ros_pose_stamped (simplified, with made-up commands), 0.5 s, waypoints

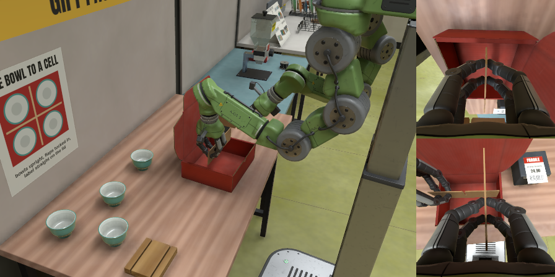R 367 -6 193, 62 2 -79, 4 -100 0, 0, tips 18 -6 146, 18 6 146, -18 6 146, -18 -6 146. L 429 130 119, 0 -22 -98, 100 4 0, 0, tips 18 7 146, 18 -6 146, -18 -6 146, -18 7 146. Base. Camera -55 1131 830, 39 -77 -51, -89 -46 3
right_pose: {position: {x: 0.3670, y: -0.0061, z: 0.1935}, orientation: {x: -0.945, y: -0.017, z: -0.326, w: 0.007}}
right_gripper: {position: 0.0000}
right_thumb: {thumb_x: 0.0184, thumb_y: -0.0063, thumb_z: 0.1456}
right_index: {index_x: 0.0184, index_y: 0.0064, index_z: 0.1459}
right_middle: {middle_x: -0.0184, middle_y: 0.0065, middle_z: 0.1459}
right_ring: {ring_x: -0.0184, ring_y: -0.0063, ring_z: 0.1459}
left_pose: {position: {x: 0.4292, y: 0.1298, z: 0.1185}, orientation: {x: 0.688, y: 0.717, z: -0.077, w: 0.077}}
left_gripper: {position: 0.0000}
left_thumb: {thumb_x: 0.0185, thumb_y: 0.0067, thumb_z: 0.1458}
left_index: {index_x: 0.0184, index_y: -0.0061, index_z: 0.1456}
left_middle: {middle_x: -0.0184, middle_y: -0.0062, middle_z: 0.1459}
left_ring: {ring_x: -0.0184, ring_y: 0.0067, ring_z: 0.1459}
base: {forward: 0.0000, left: 0.0000, turn_left: 0.000}

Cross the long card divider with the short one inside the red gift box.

right_pose: {position: {x: 0.3964, y: 0.0421, z: 0.1312}, orientation: {x: -0.945, y: -0.016, z: -0.325, w: 0.009}}
right_gripper: {position: 0.0006}
right_thumb: {thumb_x: 0.0184, thumb_y: 0.0117, thumb_z: 0.1356}
right_index: {index_x: 0.0184, index_y: -0.0207, index_z: 0.1298}
right_middle: {middle_x: -0.0184, middle_y: -0.0205, middle_z: 0.1299}
right_ring: {ring_x: -0.0184, ring_y: 0.0198, ring_z: 0.1308}
left_pose: {position: {x: 0.4309, y: 0.1254, z: 0.0526}, orientation: {x: 0.687, y: 0.718, z: -0.080, w: 0.081}}
left_thumb: {thumb_x: 0.0184, thumb_y: -0.0117, thumb_z: 0.1356}
left_index: {index_x: 0.0184, index_y: 0.0202, index_z: 0.1293}
left_middle: {middle_x: -0.0184, middle_y: 0.0211, middle_z: 0.1295}
left_ring: {ring_x: -0.0184, ring_y: -0.0206, ring_z: 0.1295}
base: {forward: -0.0003, left: -0.0003, turn_left: 0.000}
